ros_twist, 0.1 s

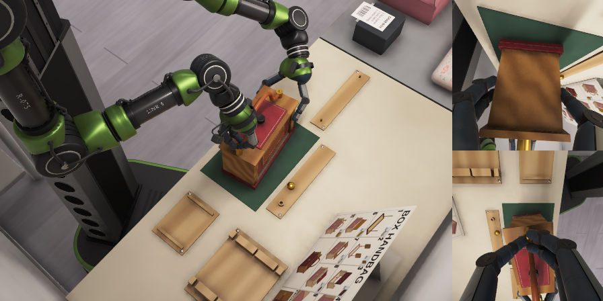R 388 -19 978, -1 1 -100, -93 36 2, 0, tips 0 -9 145, 12 7 145, -12 5 145. L 453 179 872, -26 -77 -59, 95 -32 0, 95, tips 0 57 145, 12 -55 147, -12 -55 147. Base. Camera 551 -636 2039, -15 48 -86, 97 24 -4

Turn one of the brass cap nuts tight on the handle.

right_twist: {linear: {x: -0.003, y: -0.002, z: 0.002}, angular: {x: 0.02, y: -0.04, z: -2.15}}
right_gripper: {position: 0.000}
right_thumb: {thumb_x: 0.000, thumb_y: 0.000, thumb_z: 0.000}
right_index: {index_x: 0.000, index_y: 0.000, index_z: 0.000}
right_middle: {middle_x: 0.000, middle_y: 0.000, middle_z: 0.000}
left_twist: {linear: {x: 0.000, y: 0.000, z: 0.000}, angular: {x: 0.00, y: 0.00, z: 0.00}}
left_gripper: {position: 0.080}
left_thumb: {thumb_x: 0.000, thumb_y: 0.000, thumb_z: 0.000}
left_index: {index_x: 0.000, index_y: 0.000, index_z: 0.000}
left_middle: {middle_x: 0.000, middle_y: 0.000, middle_z: 0.000}
cmd_vel: {linear: {x: 0.000, y: 0.000}, angular: {z: 0.00}}
